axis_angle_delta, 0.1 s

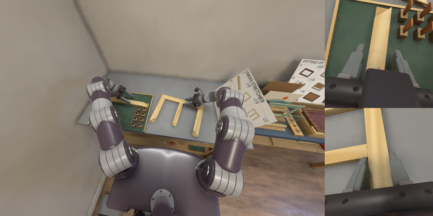R 578 -101 24, 16 75 -64, 98 -20 0, 40. L 509 344 62, -5 -71 -70, -100 6 1, 56. Base. Camera 14 12 740, 55 8 -83, 15 -99 0

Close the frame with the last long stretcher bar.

right position: 0.0 0.0 0.0; rotation: 0.43 0.32 -0.84 0.1; gripper: 2.9
left position: 0.0 -0.7 -1.2; rotation: 0.94 0.33 -0.02 0.5
base: 0.0 0.0 0.0
